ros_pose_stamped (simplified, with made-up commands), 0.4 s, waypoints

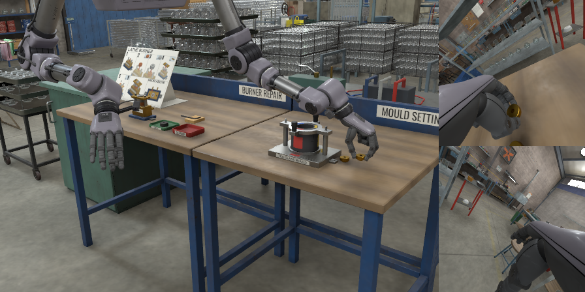R 282 -264 142, 26 -14 -95, 87 -40 30, 96, tips 15 -12 123, 26 105 124, 5 106 125, -16 106 122, -40 102 103. L 504 454 37, 0 0 -100, -85 -52 0, 20, tips 15 -31 123, 22 -67 125, 5 -64 124, -11 -40 61, -27 -38 55. Base. Camera 1282 -689 552, -75 57 -33, 61 79 -4
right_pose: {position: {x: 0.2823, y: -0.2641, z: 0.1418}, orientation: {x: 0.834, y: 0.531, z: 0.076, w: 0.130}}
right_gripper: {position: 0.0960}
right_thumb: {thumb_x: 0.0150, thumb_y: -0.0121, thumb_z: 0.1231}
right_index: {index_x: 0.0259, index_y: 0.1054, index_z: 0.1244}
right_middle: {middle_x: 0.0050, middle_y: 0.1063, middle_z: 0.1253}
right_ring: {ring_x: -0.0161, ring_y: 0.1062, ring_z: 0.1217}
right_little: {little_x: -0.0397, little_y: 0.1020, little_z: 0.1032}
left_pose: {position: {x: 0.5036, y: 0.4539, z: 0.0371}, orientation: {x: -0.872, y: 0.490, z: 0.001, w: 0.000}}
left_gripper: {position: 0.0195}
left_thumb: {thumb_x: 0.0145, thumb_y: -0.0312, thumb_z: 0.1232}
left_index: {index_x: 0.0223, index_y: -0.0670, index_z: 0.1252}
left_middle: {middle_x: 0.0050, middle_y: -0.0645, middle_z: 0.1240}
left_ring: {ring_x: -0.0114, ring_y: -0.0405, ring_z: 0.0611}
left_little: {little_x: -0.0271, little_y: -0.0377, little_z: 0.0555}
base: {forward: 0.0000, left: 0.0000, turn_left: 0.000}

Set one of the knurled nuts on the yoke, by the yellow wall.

right_pose: {position: {x: 0.2822, y: -0.2641, z: 0.1418}, orientation: {x: 0.834, y: 0.531, z: 0.076, w: 0.130}}
left_pose: {position: {x: 0.4645, y: 0.4396, z: 0.0985}, orientation: {x: -0.967, y: 0.255, z: -0.001, w: 0.000}}
left_gripper: {position: 0.0050}
left_thumb: {thumb_x: 0.0174, thumb_y: -0.0464, thumb_z: 0.1185}
left_index: {index_x: 0.0212, index_y: -0.0561, index_z: 0.1220}
left_middle: {middle_x: 0.0050, middle_y: -0.0578, middle_z: 0.1218}
left_ring: {ring_x: -0.0115, ring_y: -0.0410, ring_z: 0.0579}
left_little: {little_x: -0.0272, little_y: -0.0388, little_z: 0.0523}
base: {forward: 0.0000, left: 0.0002, turn_left: 0.000}
